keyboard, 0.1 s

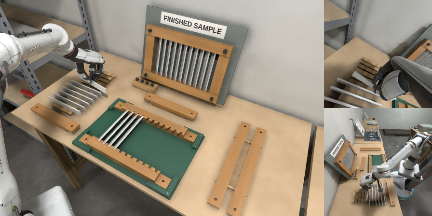R -339 653 836, -6 100 -4, 62 7 78, 0, tips 21 56 176, 34 76 178, 8 77 177, -14 59 82, -31 58 74. Base. Camera 736, 0 71 70, 100 0 0

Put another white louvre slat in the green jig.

> d15 s17 k1 e5 j1
